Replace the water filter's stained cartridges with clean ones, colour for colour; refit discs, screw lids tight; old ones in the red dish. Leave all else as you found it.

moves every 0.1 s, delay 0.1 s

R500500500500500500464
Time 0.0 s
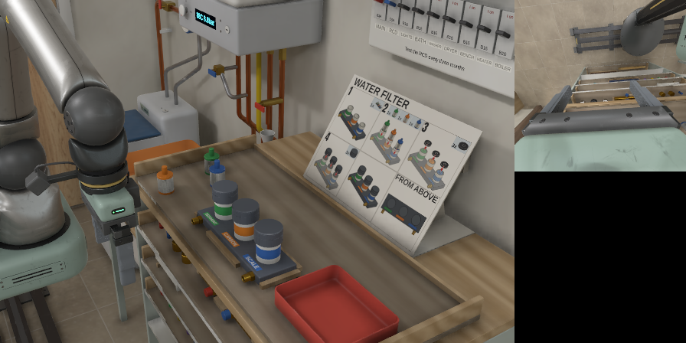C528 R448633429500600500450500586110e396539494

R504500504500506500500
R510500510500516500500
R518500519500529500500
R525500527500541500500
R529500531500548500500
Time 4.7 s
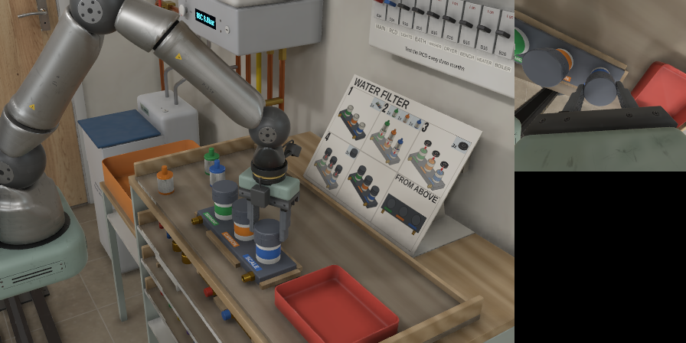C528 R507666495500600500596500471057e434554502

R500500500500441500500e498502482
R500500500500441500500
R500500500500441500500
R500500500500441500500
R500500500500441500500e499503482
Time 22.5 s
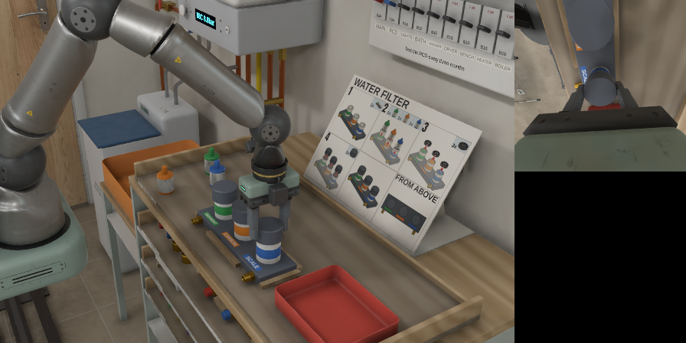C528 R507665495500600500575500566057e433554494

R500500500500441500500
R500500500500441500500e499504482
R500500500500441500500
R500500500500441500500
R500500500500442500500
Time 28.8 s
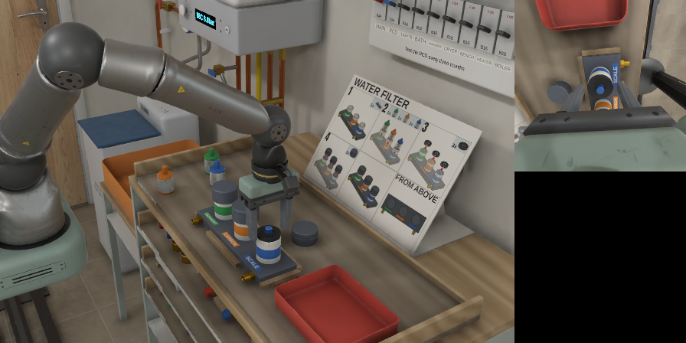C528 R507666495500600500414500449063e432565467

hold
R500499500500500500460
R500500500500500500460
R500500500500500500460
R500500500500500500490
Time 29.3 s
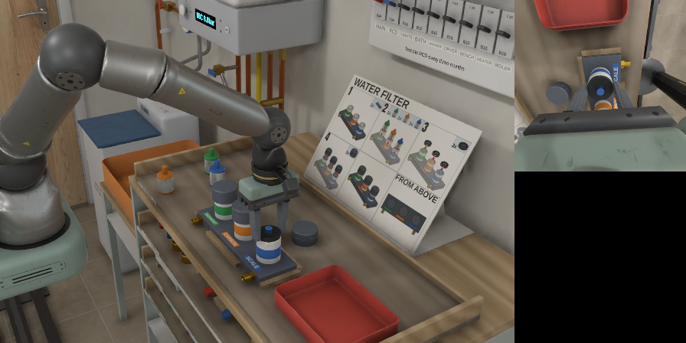C528 R507666495500600500414500449048e432565467

R500498500500500500490
R500488500500500500490
R500477500
R500477500
R500483500
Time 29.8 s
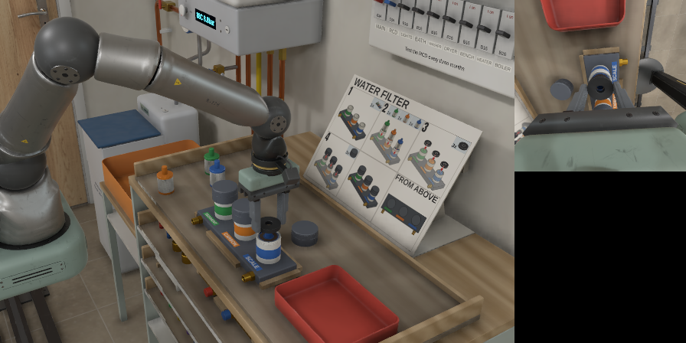C528 R507658495500600500414500449048e429562468

R500492500
hold
R500500500
hold
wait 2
R510500502
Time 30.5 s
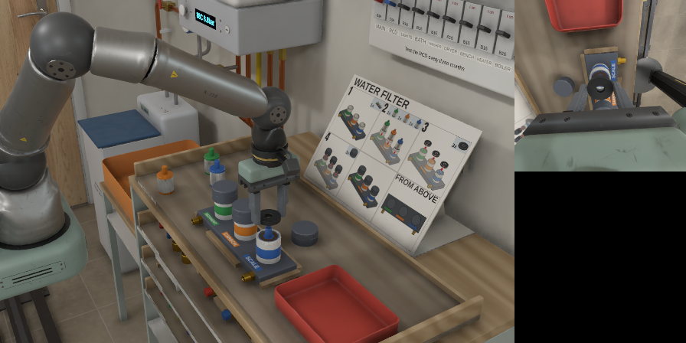C528 R507656495500600500414500449048e429562468

R522500503
R537503505e530523501
R548507506
R551517506
R546527507
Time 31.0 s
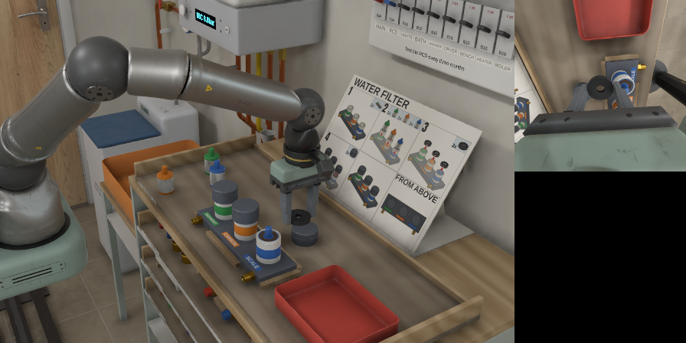C528 R528660498499600500414499449048e446575471

R535539505
R523547503
R512543501
R504534500e509519497
R500522500
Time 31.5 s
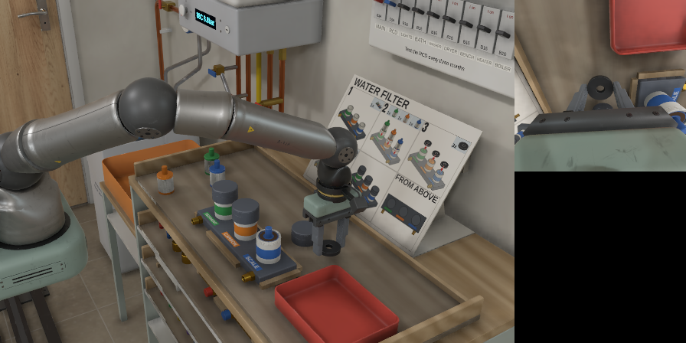C528 R539681499500600500414500449048e458591474

R499513499
R500506500
hold
R500500500
hold
R500500500500500500515
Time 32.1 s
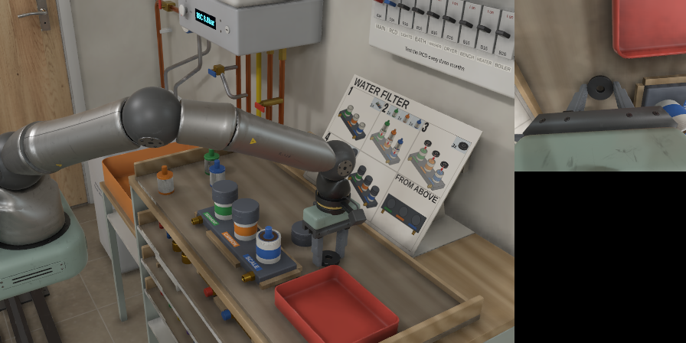C528 R539685499500600500414500449048e459593473

hold
hold
hold
R500498500
R500488500
R498474500
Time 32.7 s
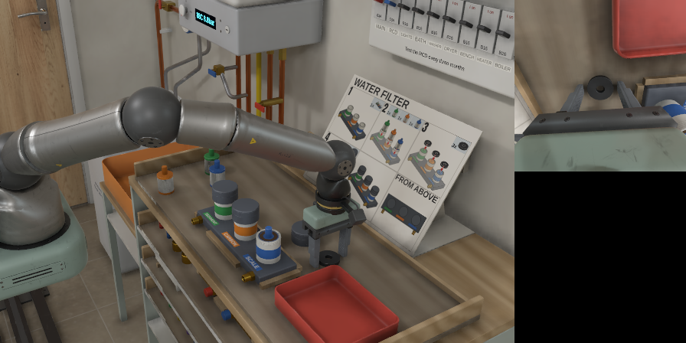C528 R539684499500600500414500449063e458592473

R493457499
R486447498
R471452496
R456464494500500500469e461461487
R446482493
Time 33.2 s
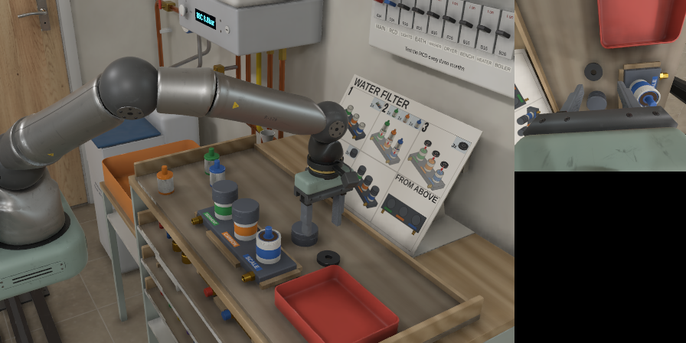C528 R529661498501600500414500449063e444574471

R443498493
R457510495
R475517497
R489518499
R496514500
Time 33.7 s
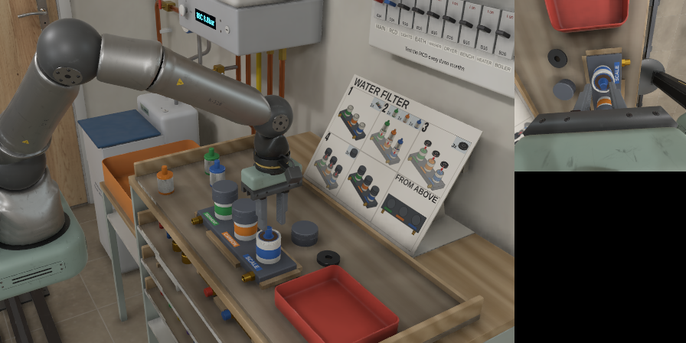C528 R507663495501600500414500449032e431564467

R500508500
hold
hold
hold
R500500500500500501468
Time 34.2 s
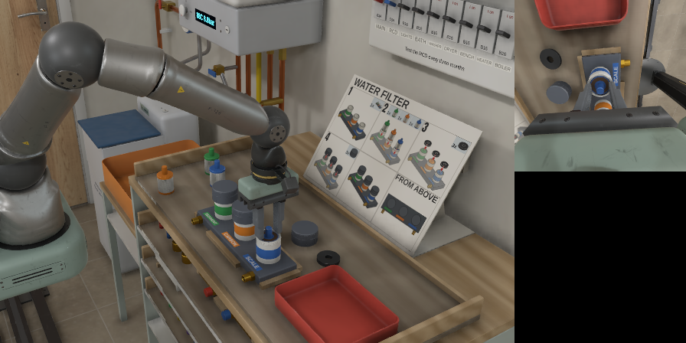C528 R507666495500600500414500449032e432565467

hold
hold
hold
R500498500
R500490500
R500478500
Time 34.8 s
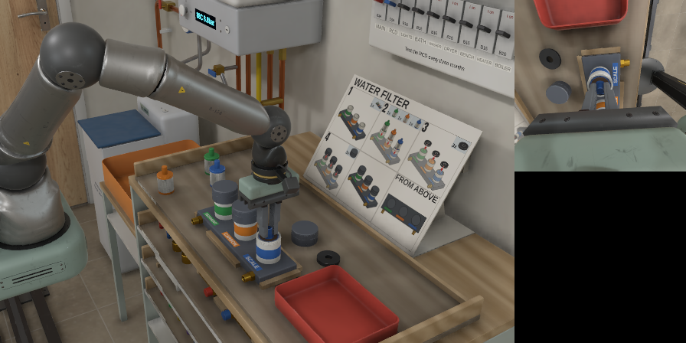C528 R507665495499600500414499449013e431565467

R500462500e486488502
R501450498
R505447490
R511450481500500500500
R518463468
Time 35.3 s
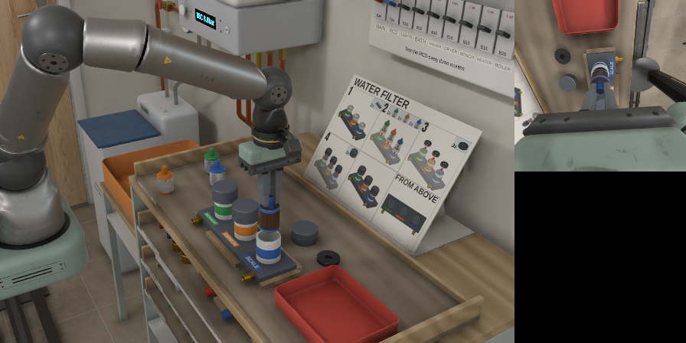C528 R509641492500600500414500449013e424558469

R524476458
R527489452
R528497450e521526484
R528505450e523530484
R527513452
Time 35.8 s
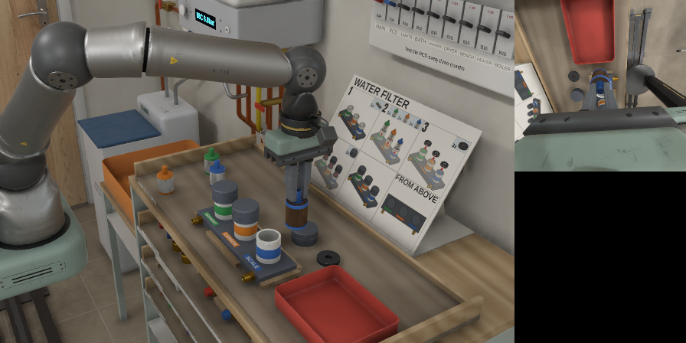C528 R522632468500600500414500449013e434570462

R523525459
R519538466
R513546478
R507547488
R503535495
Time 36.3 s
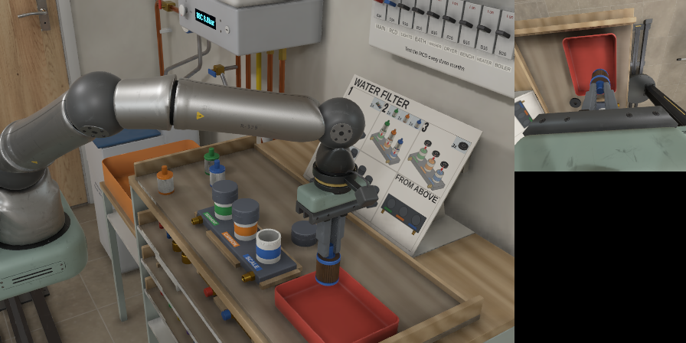C528 R532650450499600500414500449013e443585457

R501520498
R500508500
hold
hold
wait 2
R500508501
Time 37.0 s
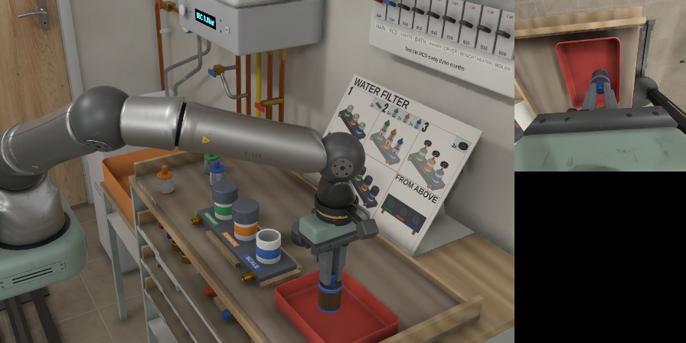C528 R533658449500600500414500449013e444586456

R499517501e500508494
R499524500
R500526499
R500519500
R500511501
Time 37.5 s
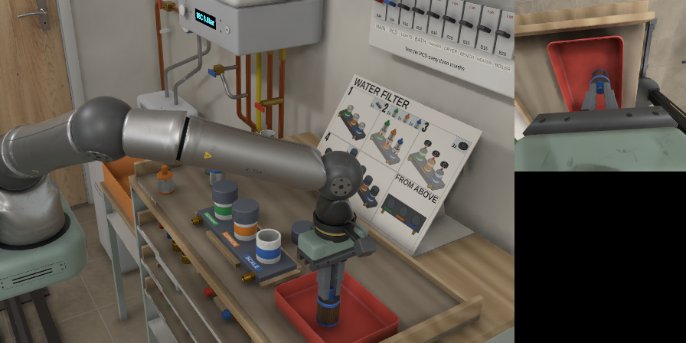C528 R533669449500600500414500449013e445591454

R500504500
R500502500500500500519
hold
hold
hold
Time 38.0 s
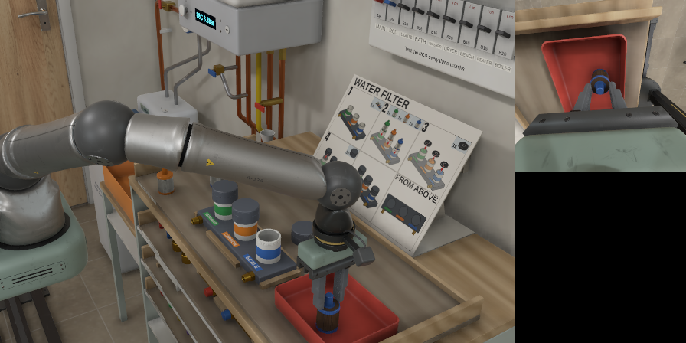C528 R533671449500600500414500450032e445591454

R500497500
R500489500
R499480503
R493477516
R486478532
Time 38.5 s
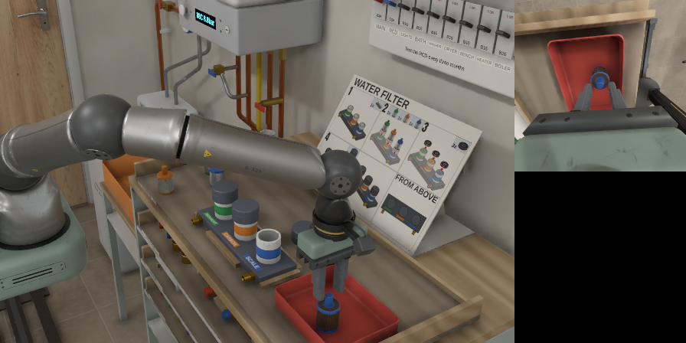C528 R532663452500600500414500450032e443587455

R480485545
R477493553e485473510
R476497555e488476511
R476499555e490478514
R476500556e492479516
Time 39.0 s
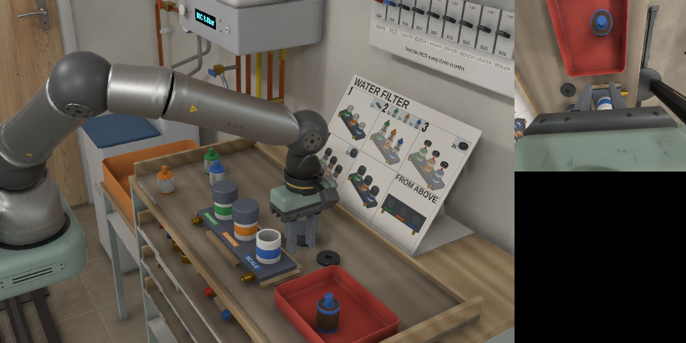C528 R518659483500600499414500450032e435572462

R476500556e494481518
R476500556e496483520
R476500556e497485521
R476499555e498486522
R476500555e500487522
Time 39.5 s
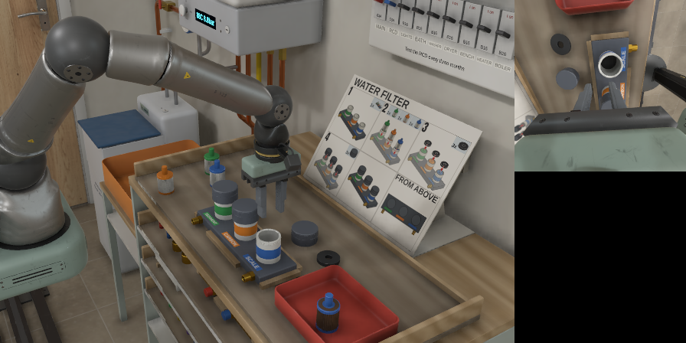C528 R506659511500600499414500450032e433562473

R476500555e501489523
R476500556e502491524
R476500555
R476500555
R476500555
